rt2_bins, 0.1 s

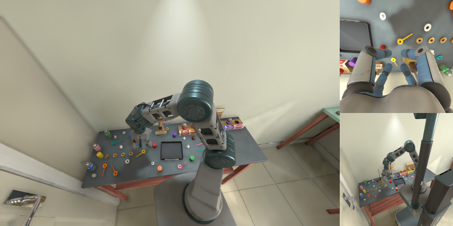R 413 216 130, 13 2 -99, 77 63 12, 40, tips 0 -29 157, 29 0 158, 0 30 157, -29 0 158. Base. Camera 17 144 788, 66 -16 -73, -23 -97 0

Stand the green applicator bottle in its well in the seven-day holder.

0 131 147 128 128 128 128 192 128 128 128 128 128 128 128 128 128 128 128 128 128 128 128
